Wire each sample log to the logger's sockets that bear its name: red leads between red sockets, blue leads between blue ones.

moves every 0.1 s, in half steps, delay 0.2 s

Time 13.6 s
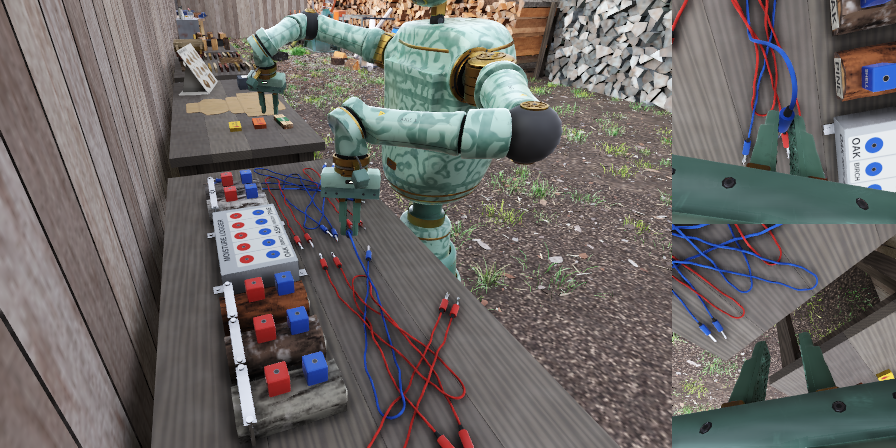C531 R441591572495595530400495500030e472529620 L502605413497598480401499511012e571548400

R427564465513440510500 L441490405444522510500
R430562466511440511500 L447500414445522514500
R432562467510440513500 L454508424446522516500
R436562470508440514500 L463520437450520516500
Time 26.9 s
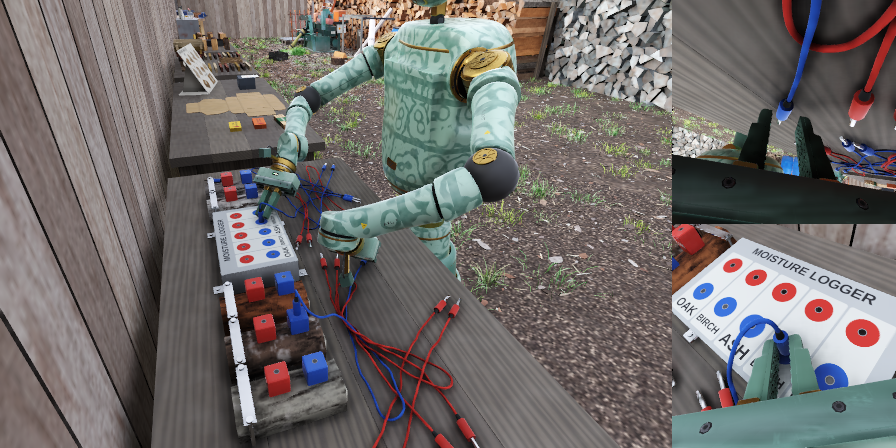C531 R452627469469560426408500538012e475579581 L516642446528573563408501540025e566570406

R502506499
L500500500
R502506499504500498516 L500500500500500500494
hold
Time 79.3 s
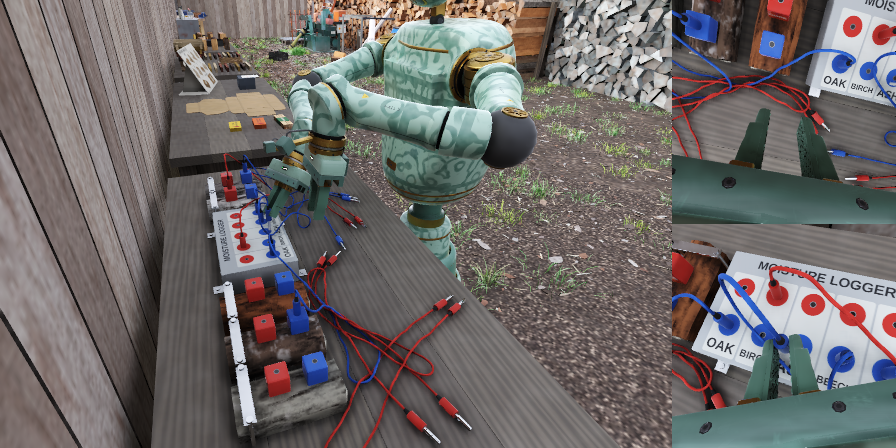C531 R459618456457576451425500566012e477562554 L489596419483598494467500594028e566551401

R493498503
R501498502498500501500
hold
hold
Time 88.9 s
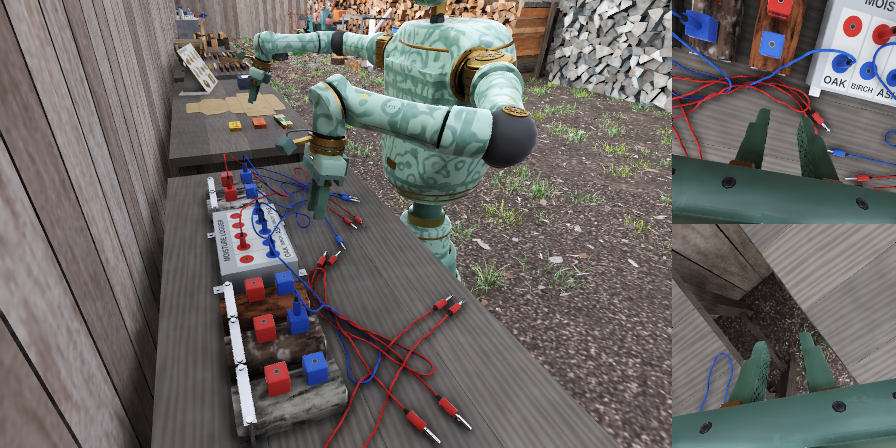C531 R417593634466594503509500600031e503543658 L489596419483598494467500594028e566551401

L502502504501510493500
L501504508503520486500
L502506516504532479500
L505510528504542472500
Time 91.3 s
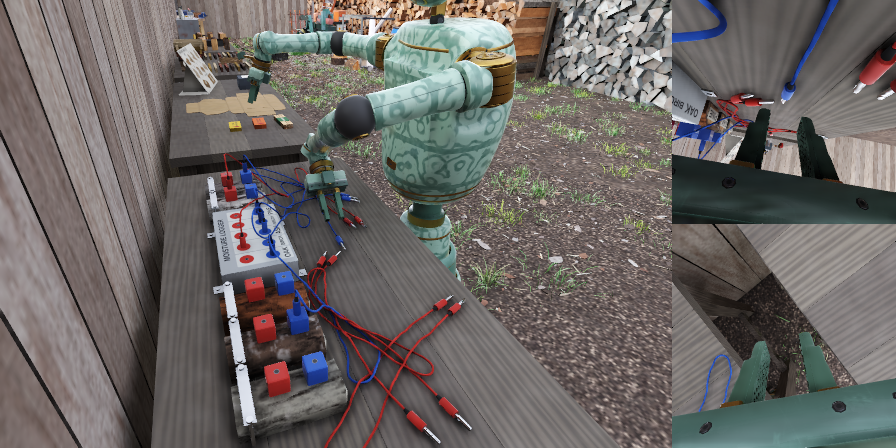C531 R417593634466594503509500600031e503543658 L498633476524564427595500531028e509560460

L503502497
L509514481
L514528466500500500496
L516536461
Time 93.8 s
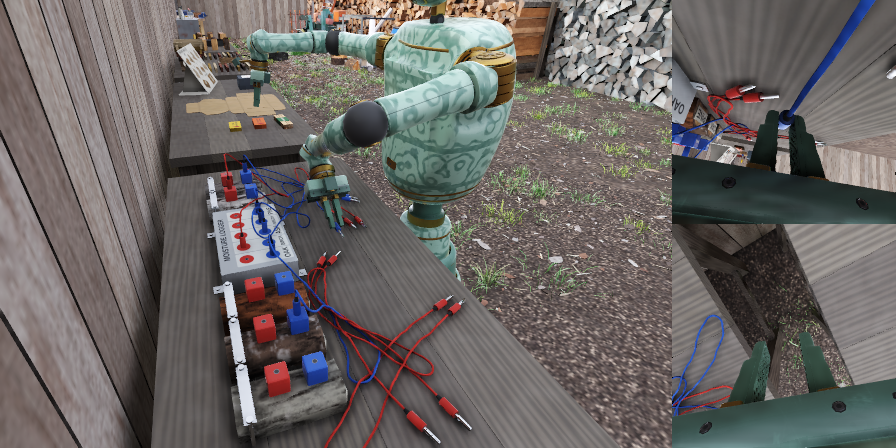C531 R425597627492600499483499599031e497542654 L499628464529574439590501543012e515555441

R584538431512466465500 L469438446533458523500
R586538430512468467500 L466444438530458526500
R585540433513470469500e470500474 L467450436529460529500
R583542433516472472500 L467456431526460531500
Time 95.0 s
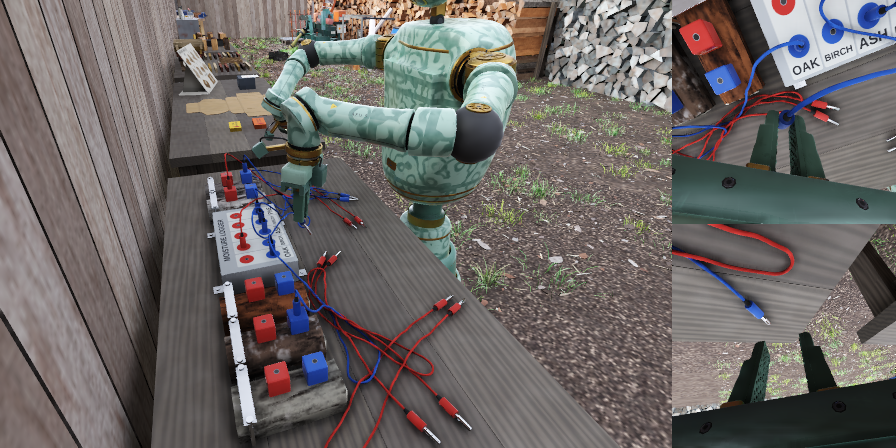C531 R476625587539577550422499562031e472551622 L479602423484599503520500598012e558551403

R524540479519478488500 L484500446500458543500
R511522491510488494500 L488506455498460542500
L489512463495460541500
L490520470492462538500
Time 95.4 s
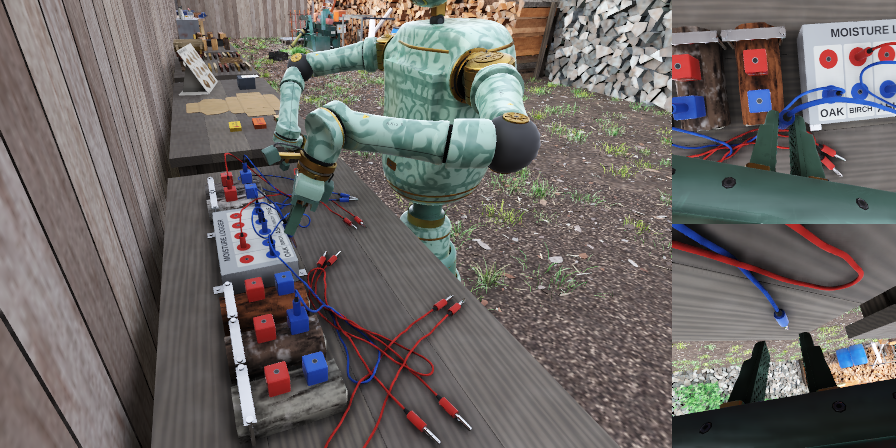C531 R482634582536564568412500547031e468558605 L475602411455589495490501599012e571554400

L492530475492468534500
L494534485496482521500
L497530493498492510500
L498518496
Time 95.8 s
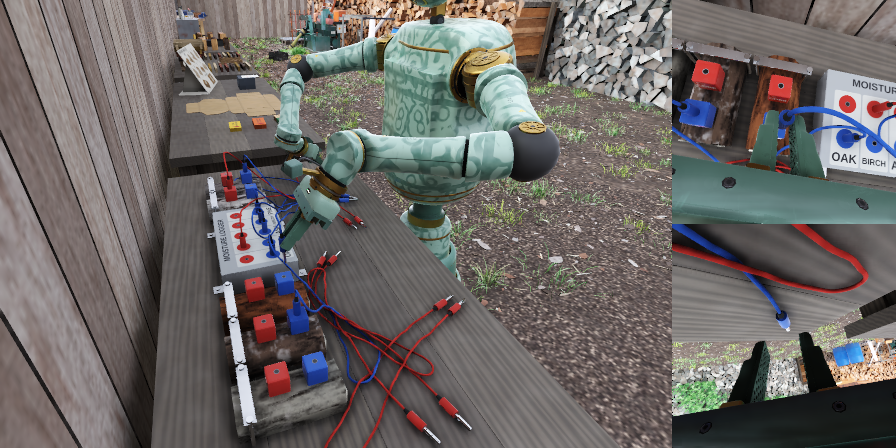C531 R482634582536564567412500547031e468558605 L473608406439577480468500595012e577557400

hold
hold
L501500502
hold
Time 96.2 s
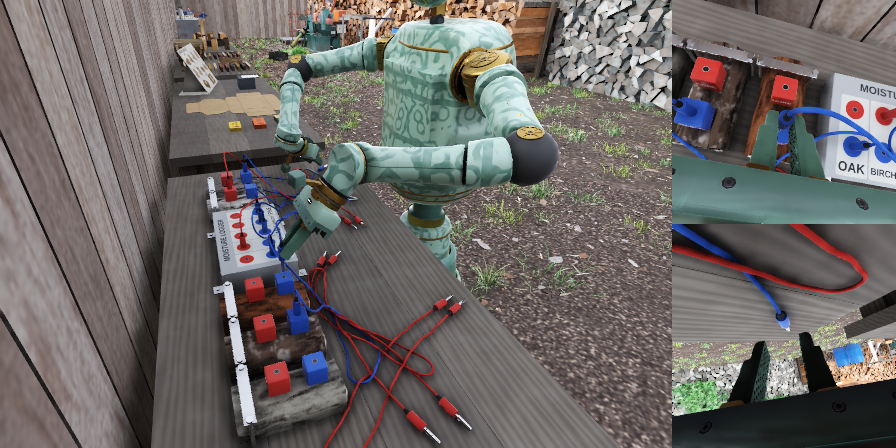C531 R482634582536565567412500547031e468558605 L473610405438576479467500594012e577558400

hold
hold
L502504499
L502512499
L502518499
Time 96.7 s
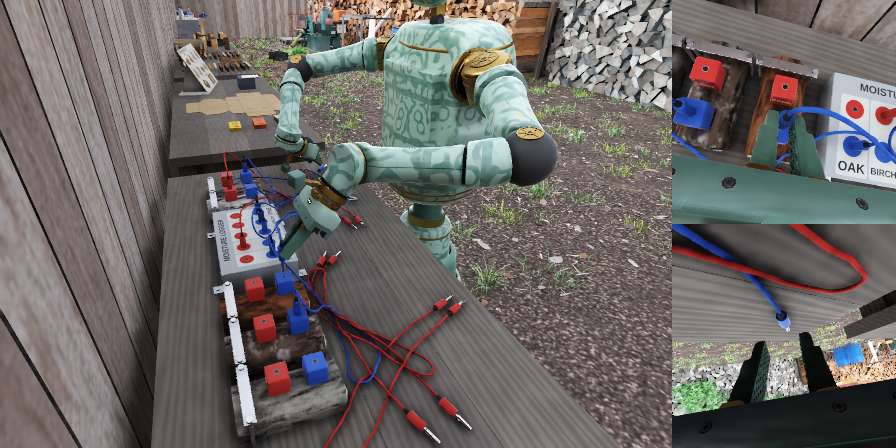C531 R482634582536565567412500548031e468558605 L473610405439576479467500594012e576559400

L500518500
L501518502
L501518502
hold
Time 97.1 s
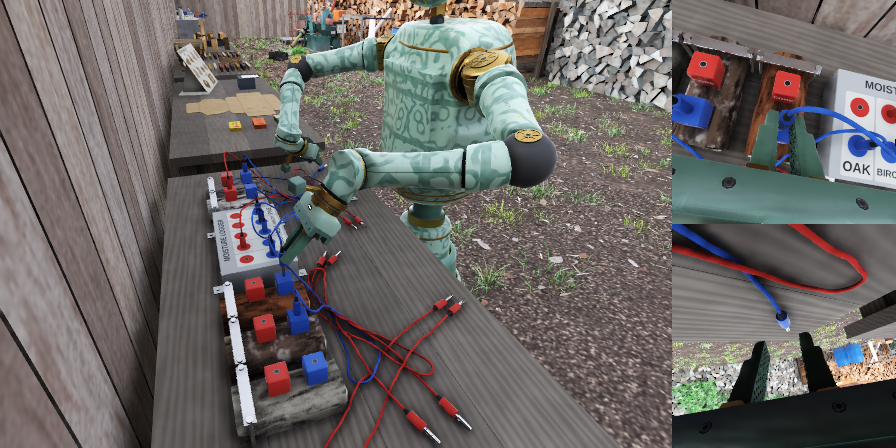C531 R482634582536565567412500548031e468558605 L473614405439576479467500594012e576560401

hold
L503500501
hold
L501502502
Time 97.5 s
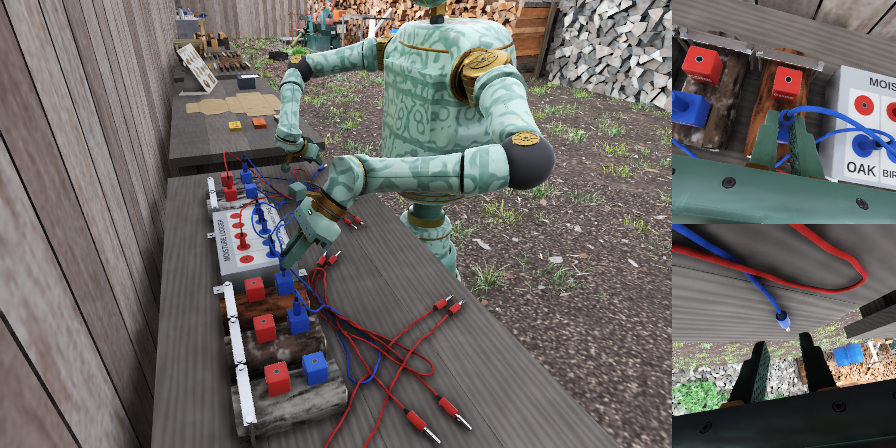C531 R482634582536565567412500548031e468558605 L473616405438576478467500594012e576561401

L500510500
L500518500
L502528499
L503532501
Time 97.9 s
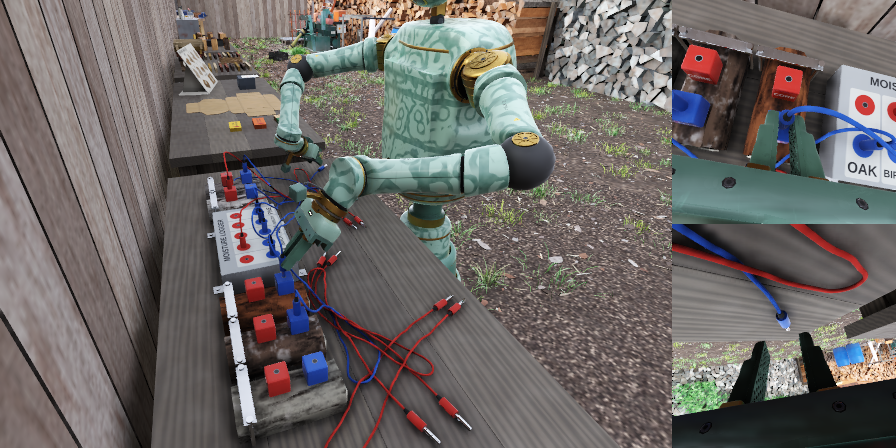C531 R482634582536565567412500548031e468558605 L473617405438576478467500594012e576561401

L503536501
L501538502
L501530502
L503526501
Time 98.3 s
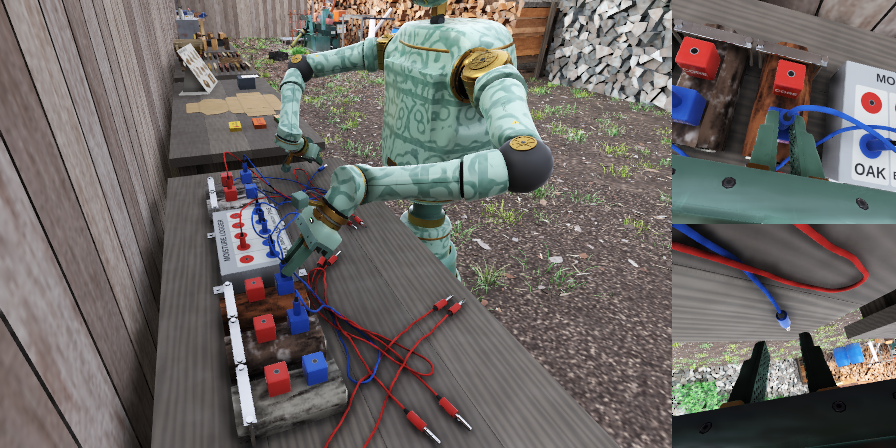C531 R482634582536565567412500547031e468558605 L473621405437574478467500594012e576563401

hold
hold
hold
R508512518500498500496 L503514501
R517524536500498500494 L503502501
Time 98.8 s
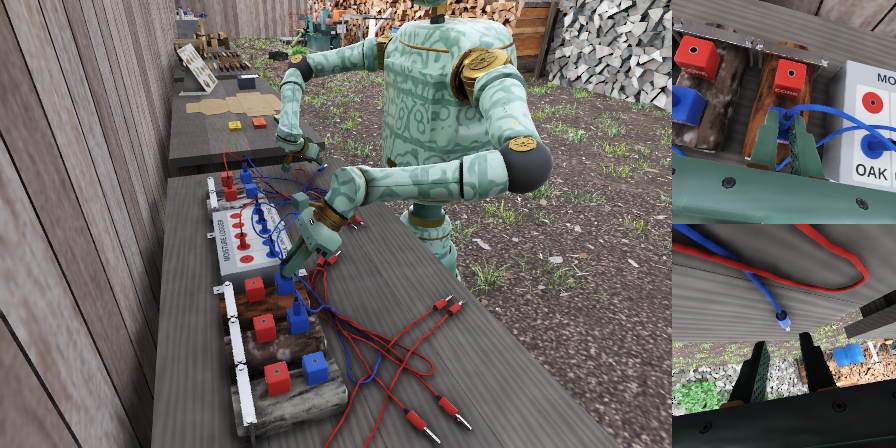C531 R482634582536565567412500548031e468558605 L473621405437574478467500594012e576563402

R519532540502498499500 L501500502
R516534533
R511530521
R506524510
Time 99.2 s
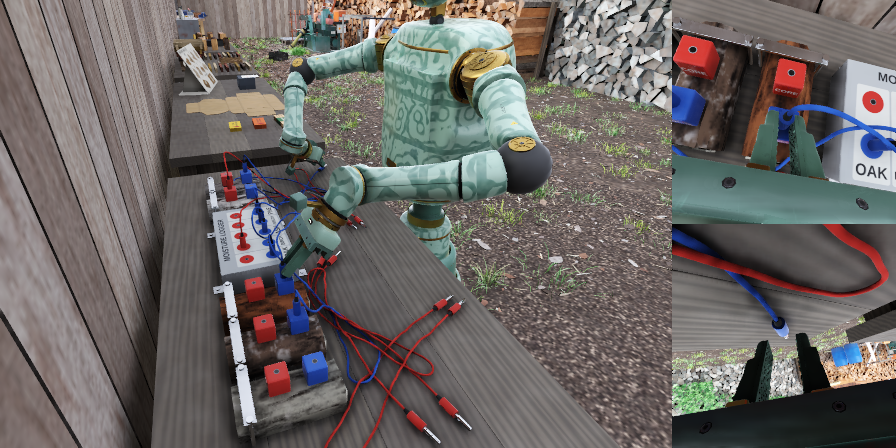C531 R486640589535564568411500546025e470563610 L473621405438575478467500594012e576563401

R502514504e507516506
R501506502
hold
R502500499500500500494 L503500501501500497516
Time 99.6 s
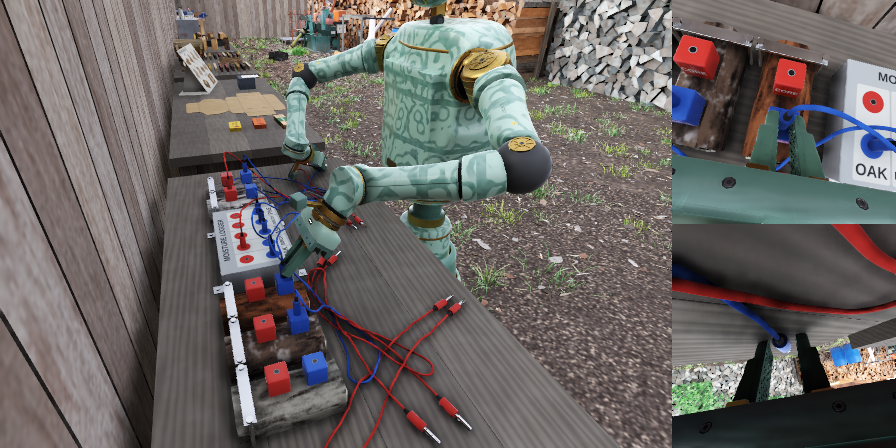C531 R486644590535564568411500546025e471566612 L473621405438575478467500594012e576563401

hold
L500498500500500500500
L500498500
hold
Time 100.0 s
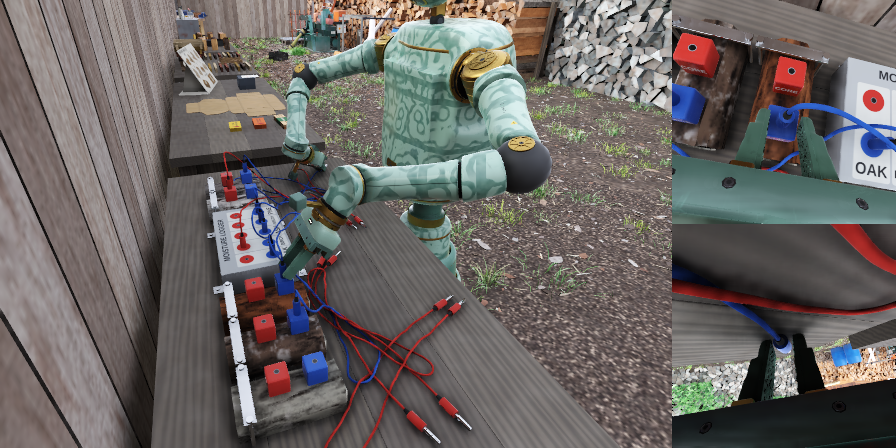C531 R486644590535564568411500546019e471566611 L473621405439576479467500594028e576563401

R501500502500500500481
hold
hold
hold
hold
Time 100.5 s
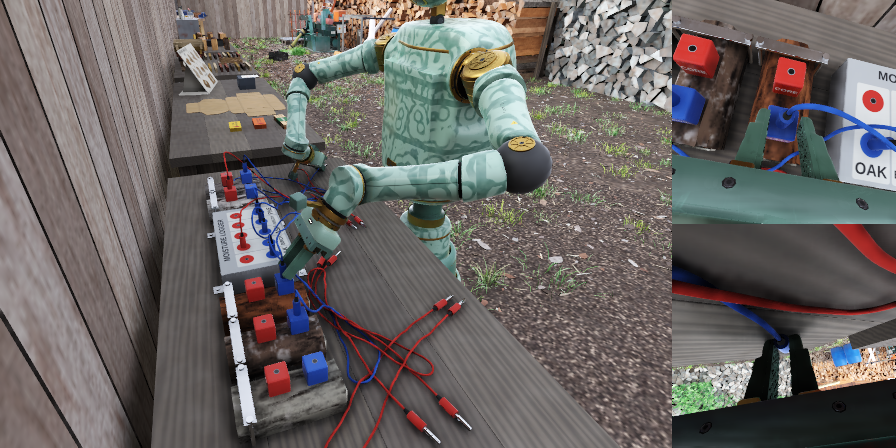C531 R486644590535564568411500546012e471566611 L473621405439576479467500594028e576563401

hold
R498482496498500501500 L510488504
R498462490494502502500 L523472508
R493440473484510509500 L538452513
R486426451474518515500 L548440517501500497500
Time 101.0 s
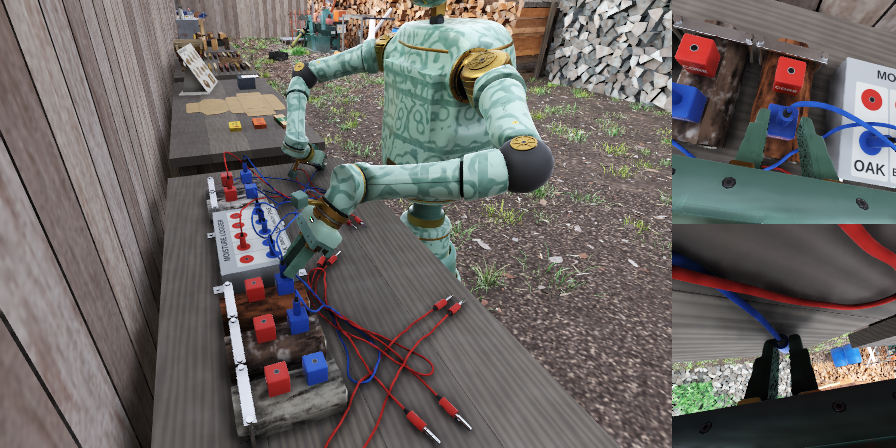C531 R486640589535566567412500547012e471563613 L475618406439576479467500594028e578561401

R482424430466524523500 L550432522503500492500
R478430414463526526500 L547430524506500482500
R475440402465524525500 L536438530511498469500
R476446395467524524500 L525450535515498457500
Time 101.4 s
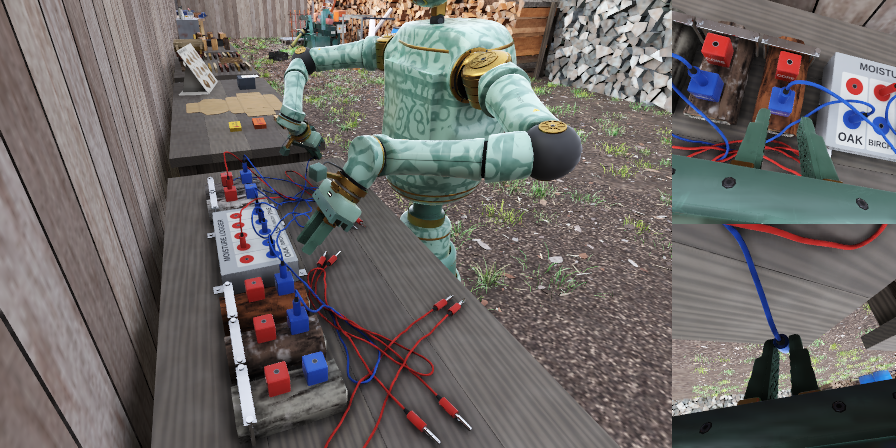C531 R482625576532583545420499560012e471552618 L485605410443580480467500594028e585554399

R477452391469522526500e491484478 L513466538517500452500
R476456389472522527500e489490468 L506478534517502452500
R479462385475520528500 L500486526514500460500
R480464383475520528500 L498492516510500472500
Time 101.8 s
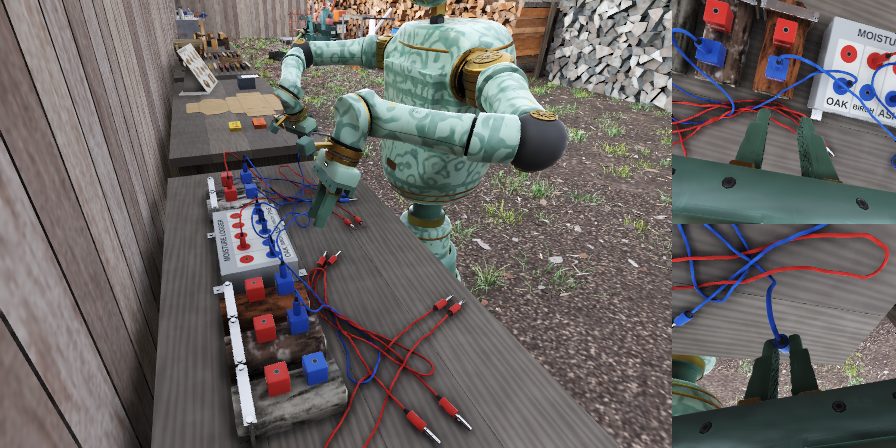C531 R477615553521596521431500572012e469547613 L489597417471595490467500594028e573551400

R482466384475520528500 L500498506505500485500
R482468384475520530500 L502498504502500495500
R484472381478520531500
R485472379478520531500
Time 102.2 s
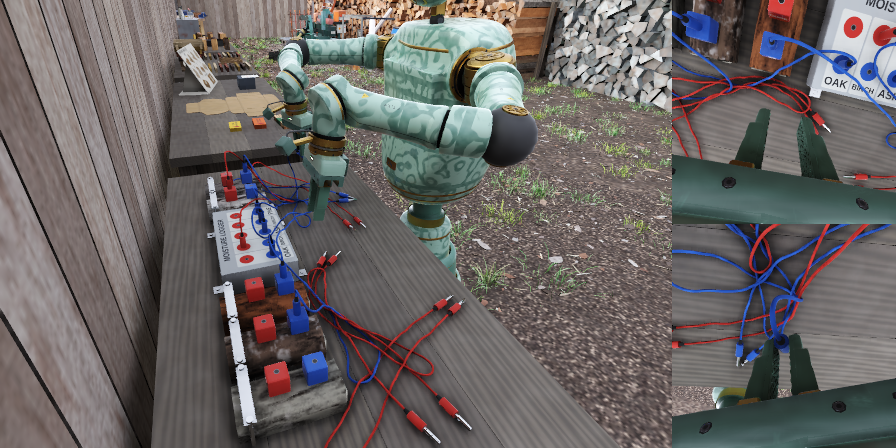C531 R473608529503600502443500582012e466544600 L489596419484598494467500594028e566550401

R485474381479522533500e501490409
R486476382480522536500e508490404
R489478383482522540500e517486394
R491478385483524542500e526484390
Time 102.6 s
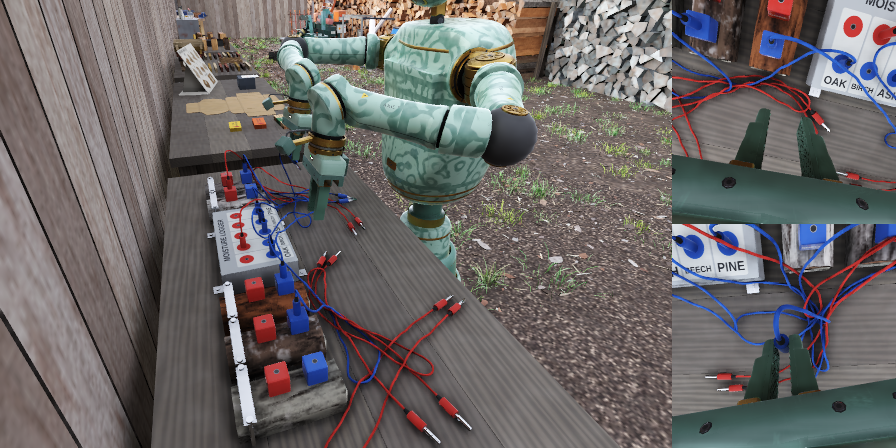C531 R470602504479597490456500590012e466541580 L489596419484598494467500594028e566550401

R494482390482526546500 L502500499
R497484399483528548500
R500488422488522539500
R499492446492514527500
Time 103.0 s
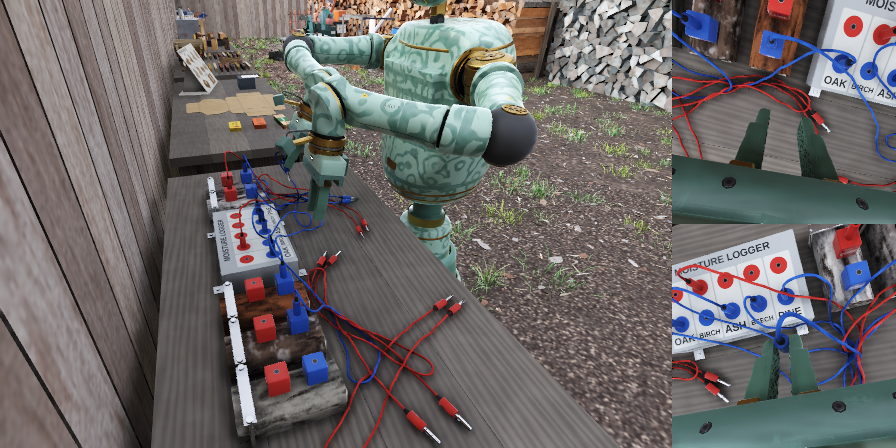C531 R468599481448585486474500597012e473537556 L489596419484598494467500594028e566550401

R497496473495506515500
hold
hold
hold
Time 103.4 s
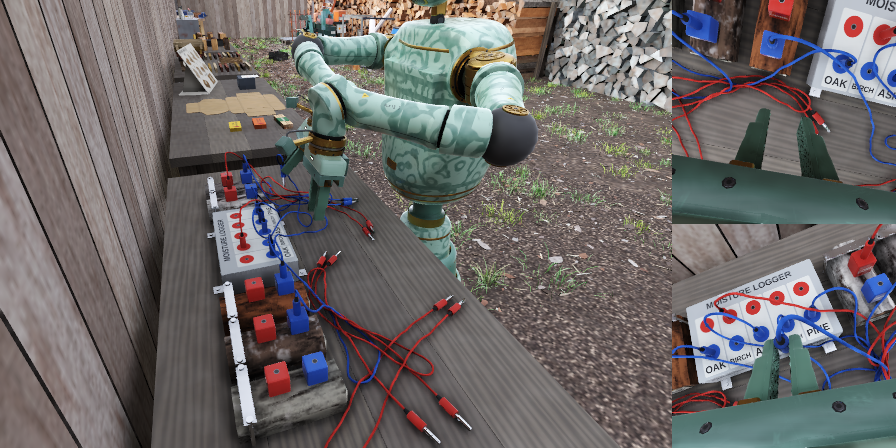C531 R468598474437577487480501598012e479537547 L489596419484598494467500594028e566550401

hold
B501504503
B502512507
B504521512
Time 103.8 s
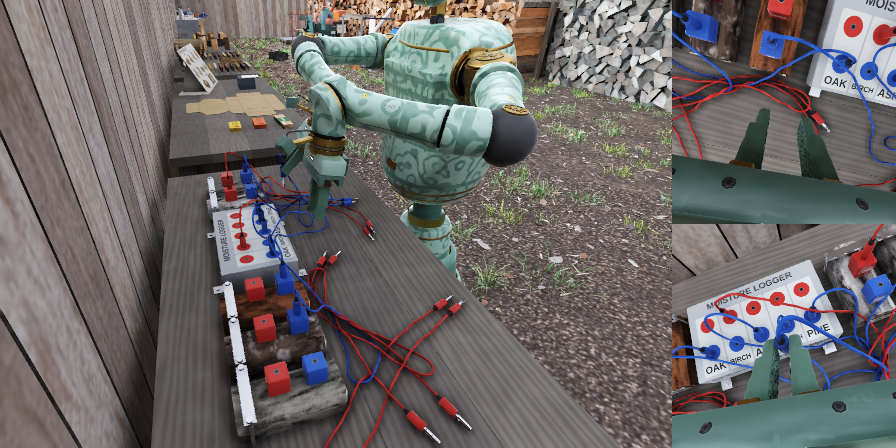C531 R468598474437577486480501598012e478537547 L489596419484598494466500594028e567550400

B505529517
B506536522
B507543526
B508548530
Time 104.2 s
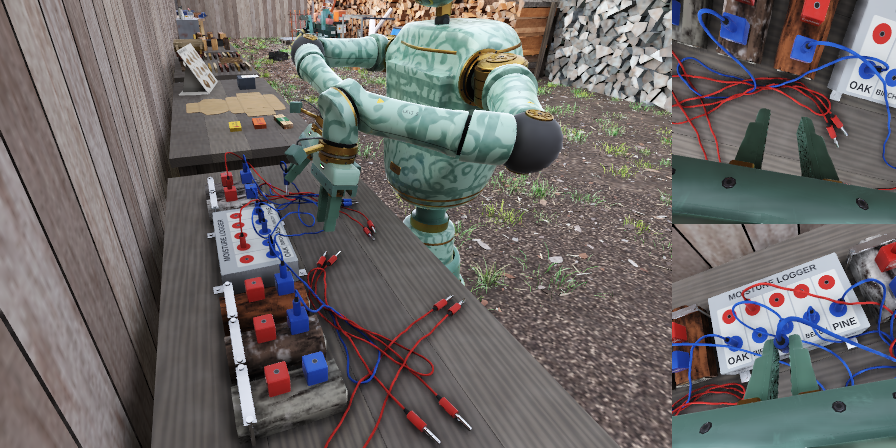C531 R473598457438577484475501597012e480537531 L497596403484598493462500592028e575550389

B509554533
B509556534
B509558535
B509559536
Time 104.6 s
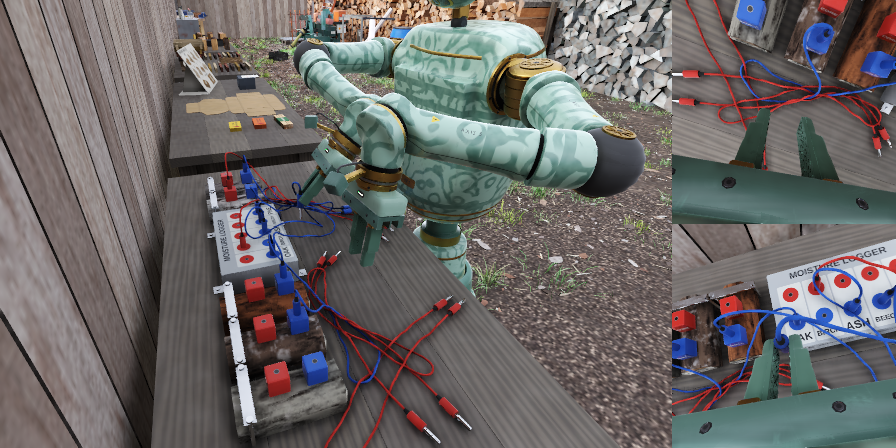C531 R486598426440577478466501594012e486537500 L514596374485598492453500589028e594550368

B509558535
B509556534
B508552532
B508548529
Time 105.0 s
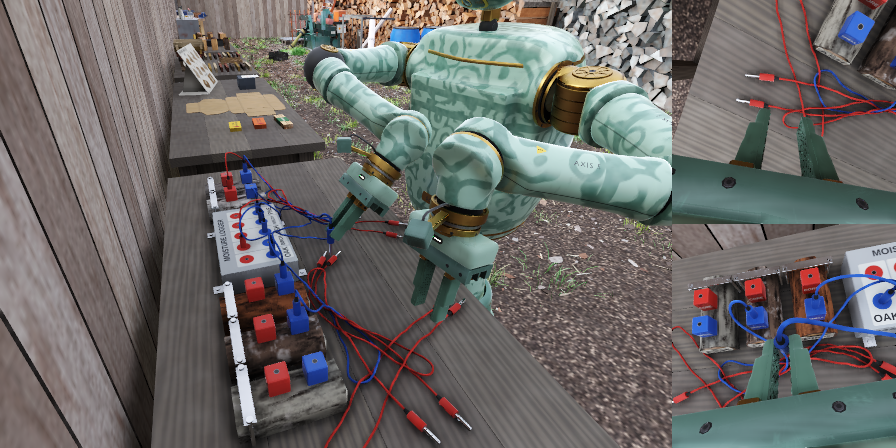C531 R503598393442577472457501590012e495537467 L536596344485598491445500583028e616550346

R502498504 B507541525
B506534521
B505527517
B503519511
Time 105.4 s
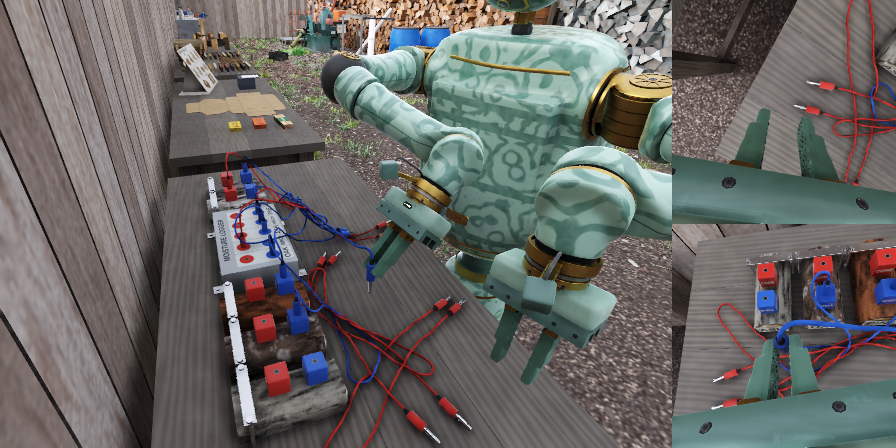C531 R518598370445577468450501587012e504537443 L555596324486598489438500579028e634550332

B502510506
hold
hold
hold
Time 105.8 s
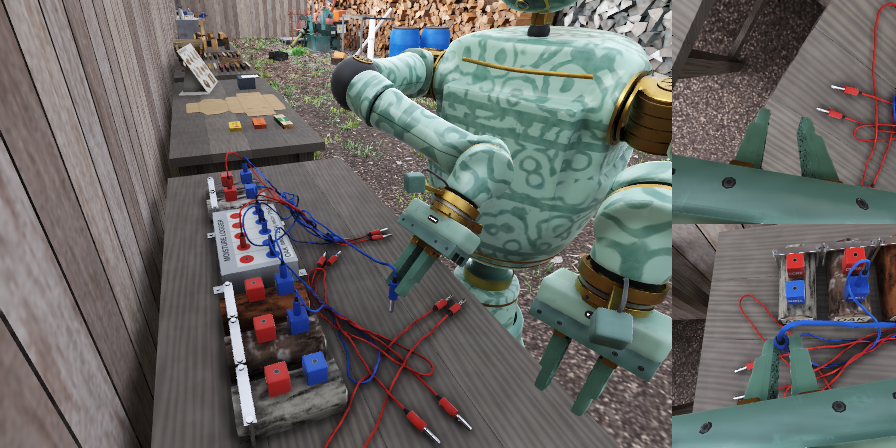C531 R523598363445577466448501586012e507537436 L561596318486598489437500577028e640550328

hold
hold
R496496500
R486494497
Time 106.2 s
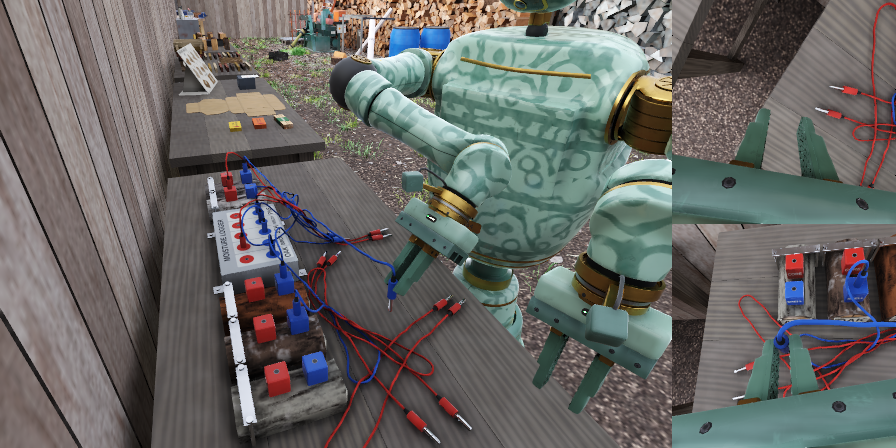C531 R523598364446577466448501586012e507537436 L560596319487598489437500577028e640550328

R460504486
R434516475
R411520468
R404520466
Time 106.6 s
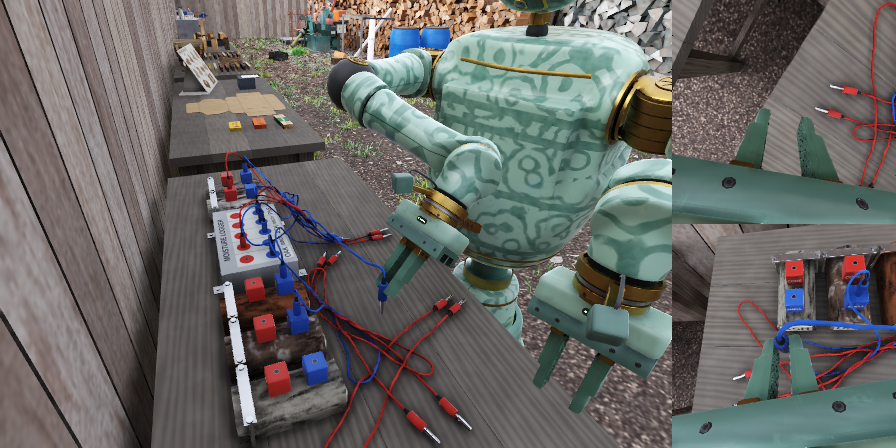C531 R515599361445577467448501586012e505540438 L560596319486598489437500577028e640550328

R409530468
R426542472501498502500
R454544482
R479536491
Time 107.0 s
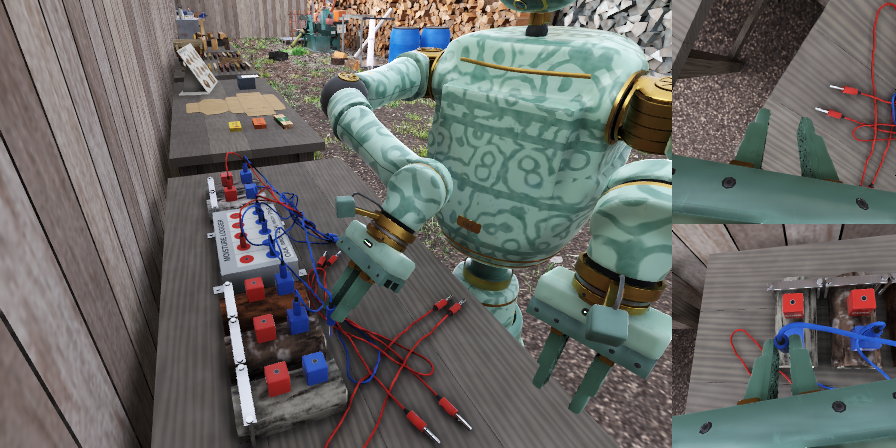C531 R496606354446577467448500586012e503547439 L560596319487598489437500577028e640550328

R495520498
hold
hold
hold
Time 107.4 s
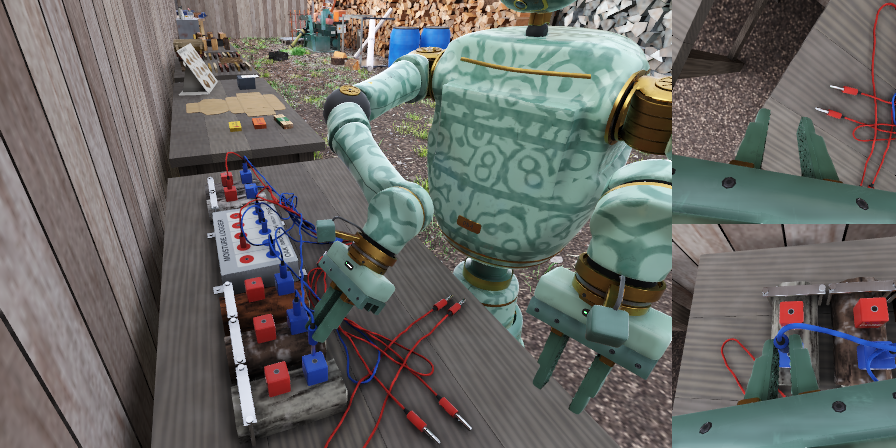C531 R493611352445577466448500585012e504551439 L560596319487598489437500577028e640550328

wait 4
R503506501
R504516500
R503522501
R501520502
R501518502
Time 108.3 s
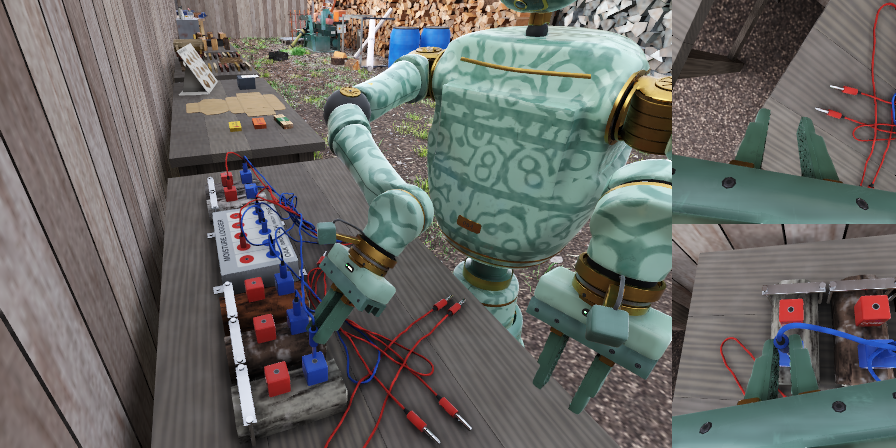C531 R494613352445577466448500585012e505553439 L560596319487598489437500577028e640550328

R500518500
R502514499
hold
hold
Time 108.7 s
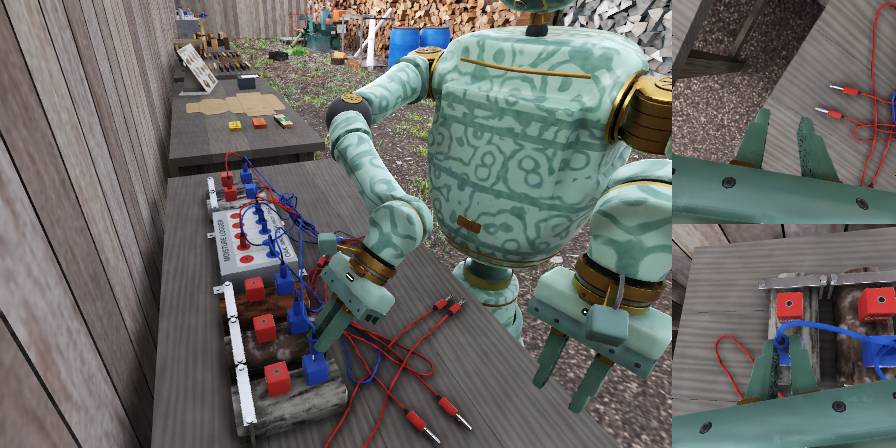C531 R494617352445577467448500585012e506555438 L560596319487598489437500577028e639550328

R500502500499500498500
hold
hold
R502510499
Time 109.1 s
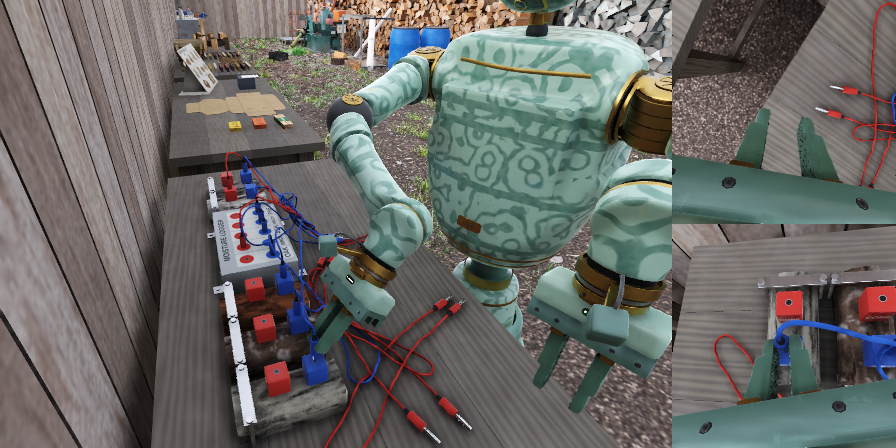C531 R494617353445577466448500585012e505555438 L560596319487598489437500577028e640550328

R502520499
R500530500e507510497
R500532500
R500538500
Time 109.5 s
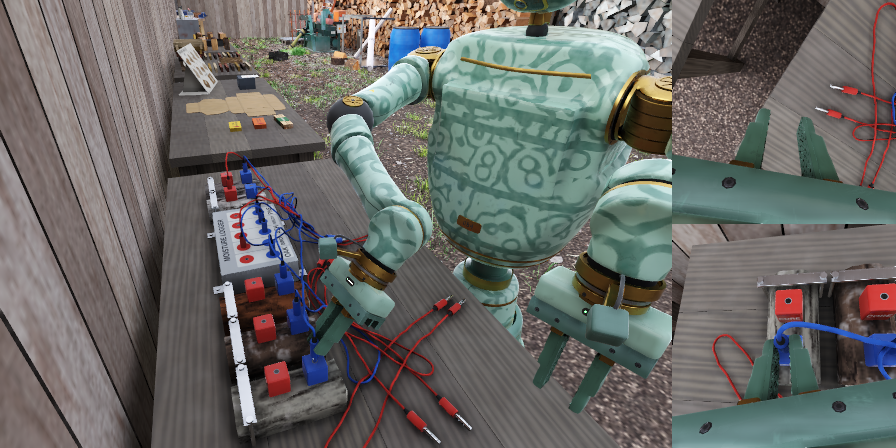C531 R494619353445576466448500585012e506556438 L560596319487598489437500577028e640550328

R500536500
R502528499
hold
hold
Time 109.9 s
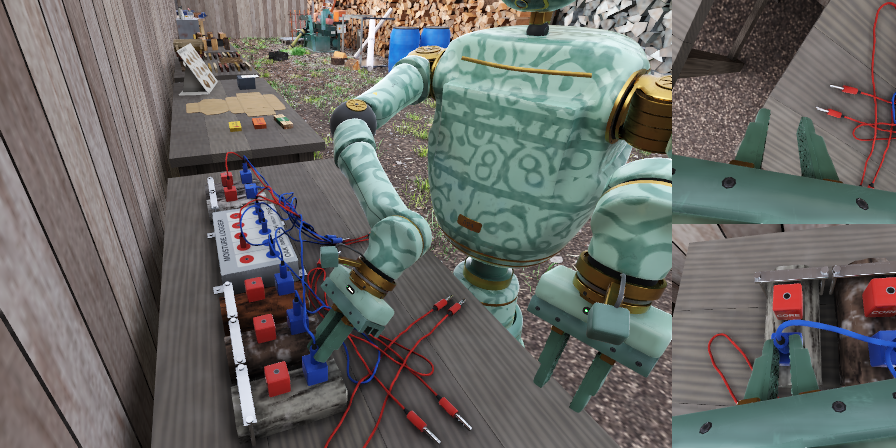C531 R493622353443575465448500585012e507557438 L561596319486598489437500577028e640550328

hold
R502514499
R502504499503500492516
R502502499
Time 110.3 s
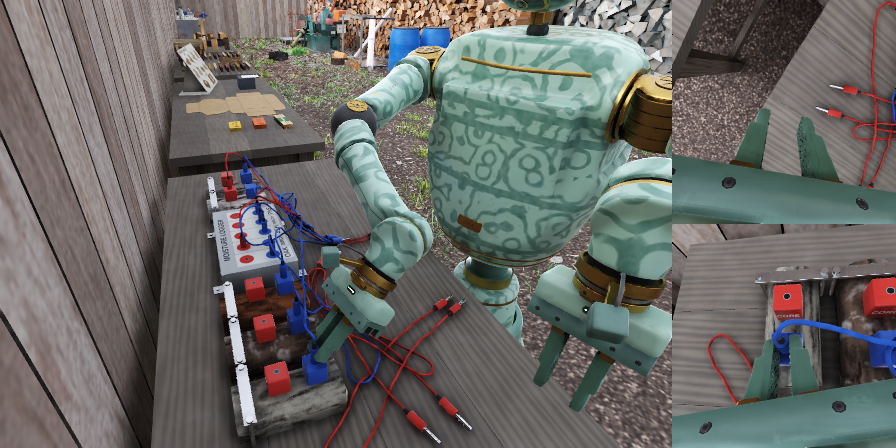C531 R493622352443575465448500586012e507557438 L561596319486598489437500577028e640550328

hold
hold
R502494504
R510482509
